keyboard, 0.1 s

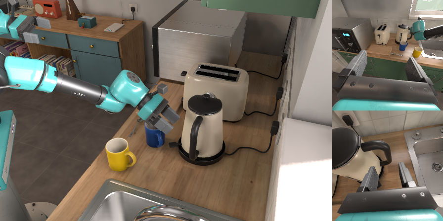R 8 593 726, 75 56 -35, -38 -7 -92, 52. L -499 417 1095, 98 16 -14, -17 20 -96, 94. Camera 787, -1 60 80, 100 1 0

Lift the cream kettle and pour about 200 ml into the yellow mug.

R> d4 f4 s1
